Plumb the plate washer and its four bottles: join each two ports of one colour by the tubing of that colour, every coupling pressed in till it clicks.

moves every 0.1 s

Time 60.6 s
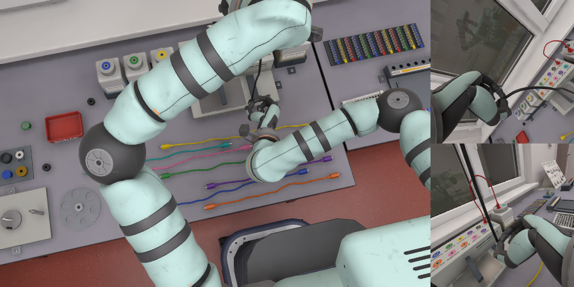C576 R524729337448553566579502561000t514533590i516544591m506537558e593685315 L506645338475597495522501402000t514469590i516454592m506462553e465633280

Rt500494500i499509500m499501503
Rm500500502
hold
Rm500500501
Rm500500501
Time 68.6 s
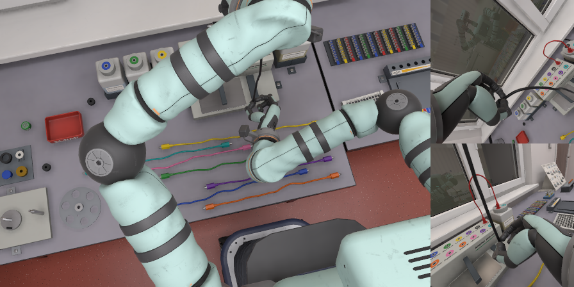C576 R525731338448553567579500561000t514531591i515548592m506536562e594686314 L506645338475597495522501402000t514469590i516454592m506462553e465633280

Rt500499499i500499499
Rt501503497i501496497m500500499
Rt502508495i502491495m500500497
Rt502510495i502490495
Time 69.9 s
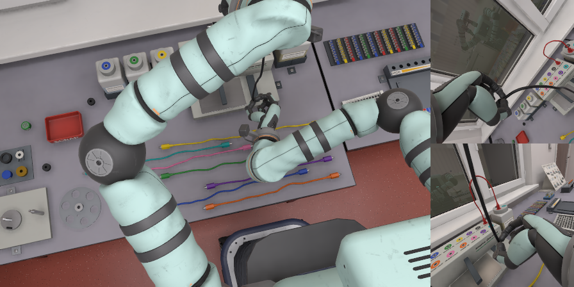C576 R525730338448553567579500561000t514531590i517546592m506537554e594685314 L506645338475597495522501402000t514469590i516454592m506462553e465633280

R507497503502497500500m500501499 L500506502501500497500e495507500
R515496508503492501500 L498516506503499493500e491514501
R526494516505485503500 L496529511505498489500
R535492523507479504500e573505506 L496541516507497484500
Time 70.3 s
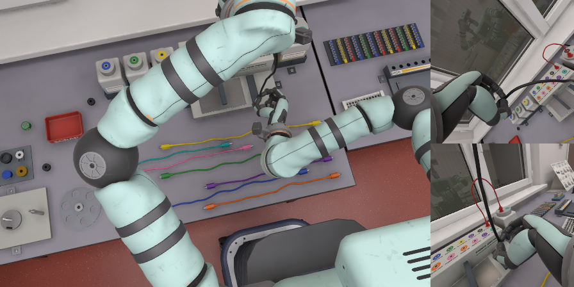C576 R530728342439549562571499570000t514531590i517546592m506538553e606687317 L505653341485599499524502403000t514469590i516454592m506462553e461639280

R541490526508476504500e582499499 L495547519508496481500
R542490525508475504500e582494491 L494551519509495479500
R540491524508476505500e573489485 L495553519510494479500
R537491522508477505500e561485482 L496554519511493479500i501505497
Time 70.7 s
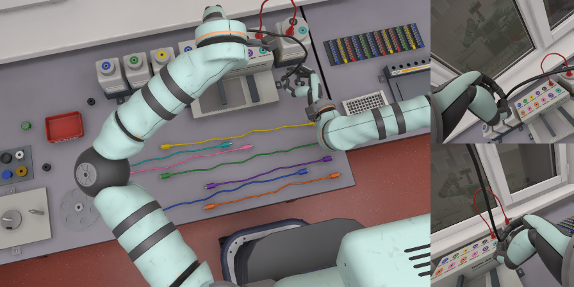C576 R547724353417538541542493590000t514531590i517546592m506538553e641684315 L504676351515598512533507406000t514469590i516454592m506462553e453665278

R535491521507479504500 L497554519511492479500t502494497i501506496
R534491521507480504500 L499555520511491479500t502493497i501507496
R531492523506481503500 L500555521512490479500t502492496i501508495
R527494526504482502500 L502555521512489479500t502491496
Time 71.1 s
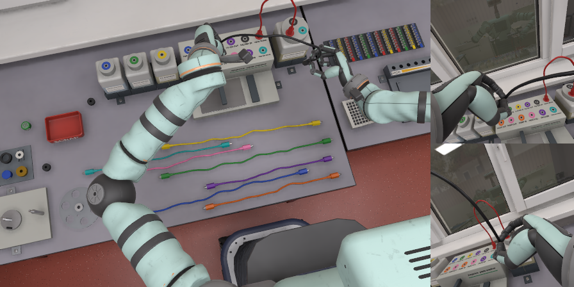C576 R561721362406530518514485598000t514531590i517546592m506538553e659680307 L504700361542585532547509412000t514469590i516455592m506462553e452690271

R519496532500486499500 L505554521511488479500t502490495i502509494m500500499
R511498538496491496500e492515501 L508552522511487479500
R503501544492496495500 L512549524510486479500
R498503547490499493500 L515544525509485481500
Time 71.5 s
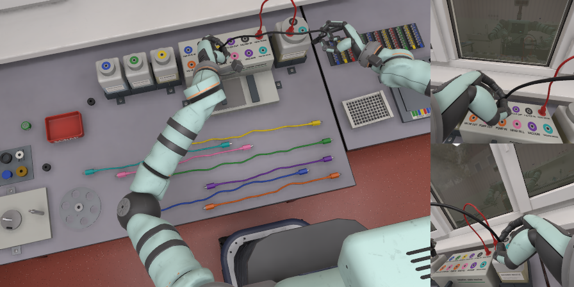C576 R566721378406534501498490599000t514531590i517546592m506538553e656682307 L508722372557562553565504424000t514468590i516455592m506462552e463711266

R494501545491500493500 L519534526508486484500
R492497539493500493500 L523524526506488488500
R486497527495500495500 L525514525504491492500e544501519
R480498516497500497500 L525507524503494496500
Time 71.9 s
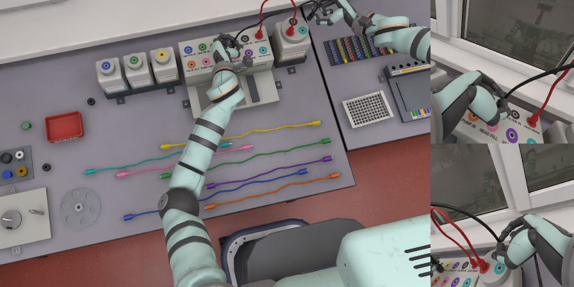C576 R563722396410543496496501600000t514531590i517546592m506538553e635667319 L516734384557546568577497437000t514468590i516455592m506462552e483718270

R477501506498500498500 L521504520
R478502500 L516502516
R484502497 L510500511
R491501496 L506499505
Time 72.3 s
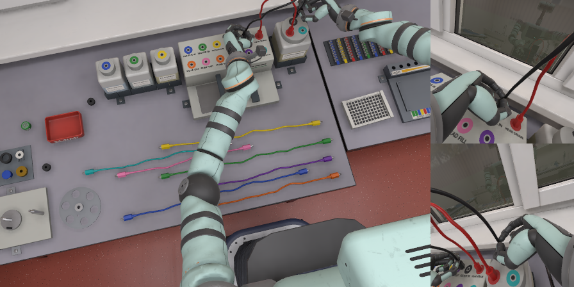C576 R554724398411544495496503600000t514531590i517546592m506538553e626668321 L523737392556544570579497439000t514468590i516455592m506462552e493714277

R496500497 Lt502493497i501507496
L501498499t502496499i501505498
Lm500500501
Lt501496498
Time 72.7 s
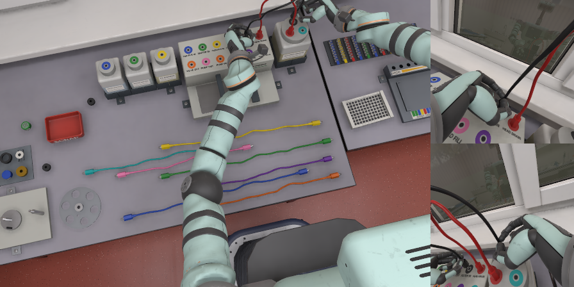C576 R553724397411544495496503600000t514531590i517546592m506538553e625669321 L524737393556544570579497439000t514469591i516454592m506462552e494713277

Lt501495498i501505497
hold
R499498497 L498497499
R498498496
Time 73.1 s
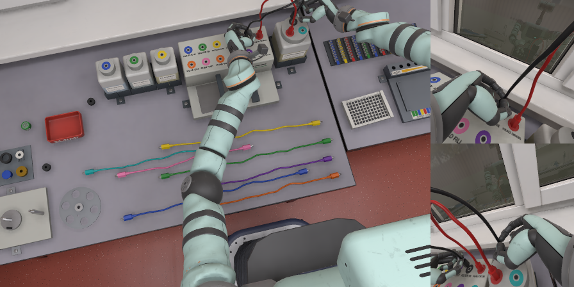C576 R553724397411544495496503600000t514531590i517546592m506538553e625669321 L524737393556544570579497439000t514469591i516454593m506462553e494713277

L498498498
hold
hold
hold
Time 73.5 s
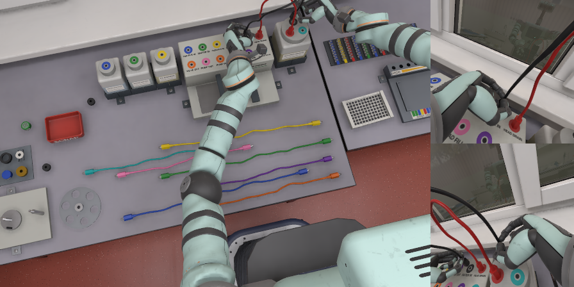C576 R553724397411544495496503600000t514531590i517546592m506538553e626669321 L523737393556544570579497439000t514469591i516454593m506462553e494713277

R504500497 L500500498
R508502496 L501502497
R506503497 L501504497
R502502497 L500504498
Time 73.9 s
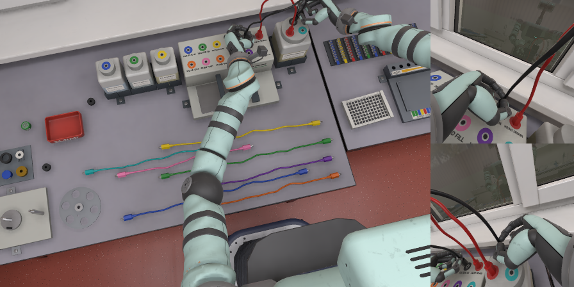C576 R555726397410544495496503600000t514531590i517546592m506538553e627670320 L524738392556544570579497439000t514469591i516454593m506462553e494714277

R500503498 L498502499
R499504498 L497501499
R496502500 L498502500t502494497i501506496
R494500501 L499504500t501493497i501507496
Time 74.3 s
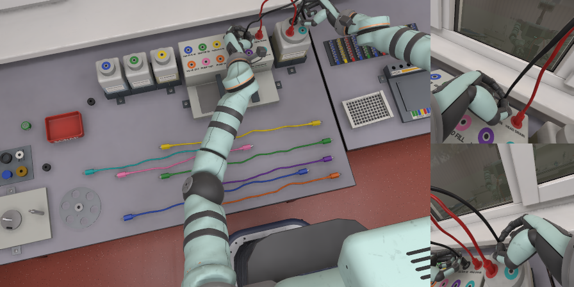C576 R554727397411544495496503600000t514531590i517546592m506538553e626671320 L523739393556544570579497439000t515469590i516455592m506462553e495714277

R495502501 L499506499t501492496i501508495
R498503500t501507497 L498507499t501491496
R500504499t501505498i500495498 Lt501490495i502509494m500500499
R499506499t501502499i500498499 Li502510494
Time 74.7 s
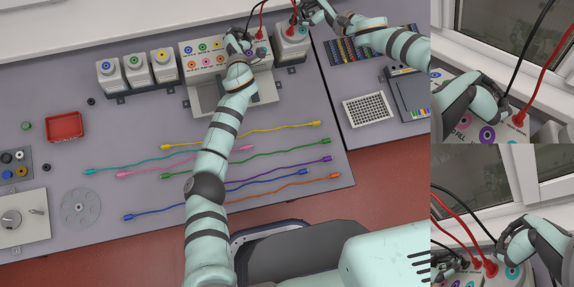C576 R554728397410544495496503600000t515534589i517543590m506538553e624673320 L523740392556544570579497439000t515469590i516454592m506462553e495713277

Ri500498499m500500502
Ri500497499
Rt499504499i500497499
R499503499
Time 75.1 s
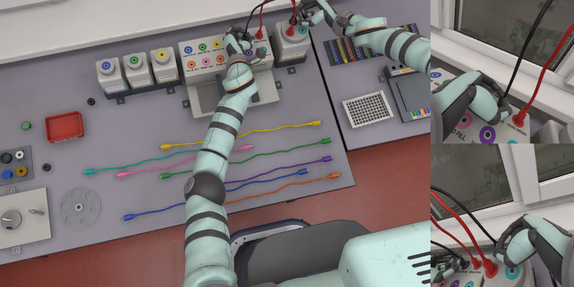C576 R554729397410544495496503600000t516534589i516542590m506538555e623673320 L523740392556544570579497439000t516469590i516454592m506462552e495713277

Rt500505498i501496499
Rt500506498
Ri501495498
R505503498t499507497m500500499 L499506500
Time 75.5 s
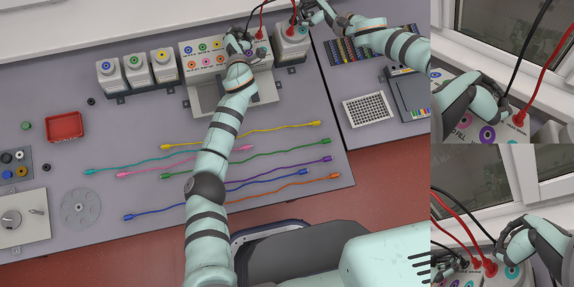C576 R554729397410544495496503600000t517534589i517542590m506538555e623674320 L523740392556544570579497439000t516469590i516454592m506462552e495713278

R514503497t499508496i500494497 L499509500
R514502497m500500498 L500511499
R507500498i500493496 L500512499
R501500499 L499511498
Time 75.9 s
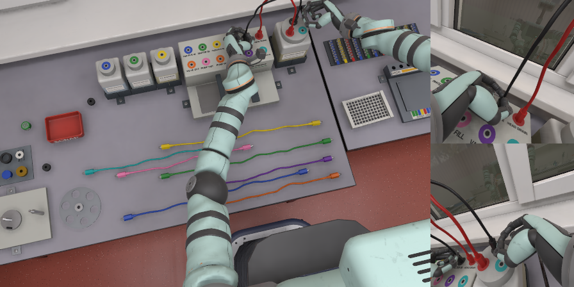C576 R559730396410544495496503600000t515535590i517542590m506538553e627673320 L523742393556544570579498438000t516468589i516454591m506462552e496713278

R499504500t501508496 L499511498
R499505501
R499502501
hold
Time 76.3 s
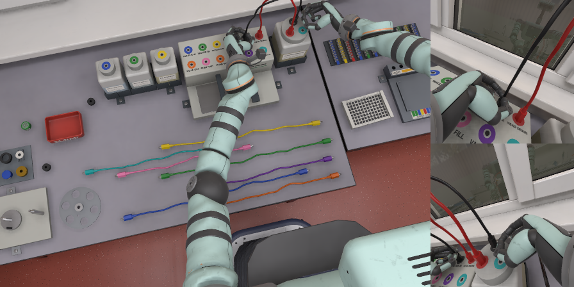C576 R558732396411544495496503600000t515535590i516542591m506538553e626675320 L523742393556544570579498438000t516468589i516454591m506462552e497713278

R500500501t501504498i501497498m500501498 L500500501500500500500
Rt500501499i500499500m500500499
R499499500m500500502
Rt500501499i500499500m500499504
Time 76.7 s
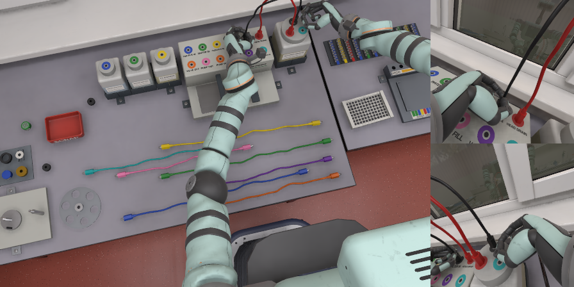C576 R558732397411544495496503600000t514534590i516543591m506538553e627675320 L523742393556544570579498438000t516468589i516455591m506462552e497713278

Ri500499499
Rm500499503 L500501499
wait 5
R500498499t500500499i501500500m500500501
R500496499t500497500i500504500m500500502
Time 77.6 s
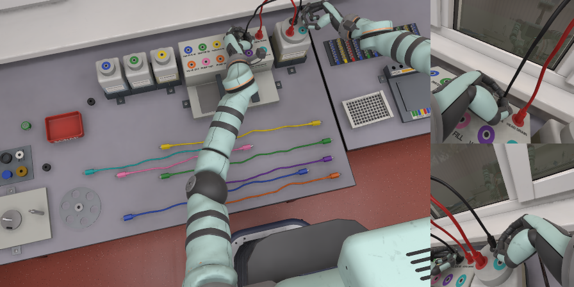C576 R558732397411544495496503600000t514534590i516543591m506536557e627674320 L523742393556544570579498438000t516468589i516455591m506462552e497713278

R500494499t500494501i499508501m500499503
R500493499t500493501i498508501m499500505
R499493499
R499493499t500498500
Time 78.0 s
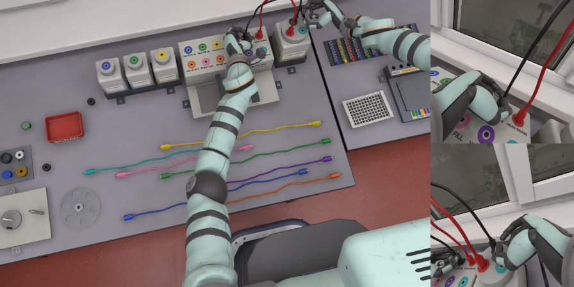C576 R558729397411544495496503600004t514527590i515552592m505536562e628672320 L523742393556544570579498438000t516468589i516455591m506462552e497713278

R499493499
R498494499
R495497499
R491499499
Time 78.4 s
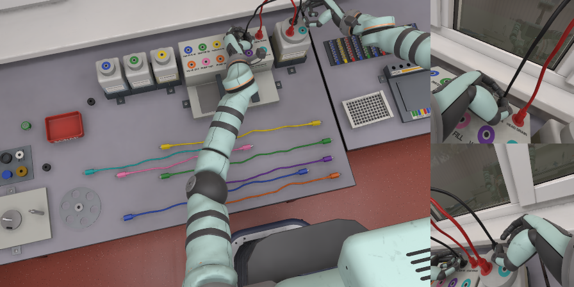C576 R557727397411544495496503600005t514527590i515552592m505536562e628671320 L523742393556544570579498438000t516468589i516455591m506462552e497713278

R490500498
R492500498
R494500499
R496499499
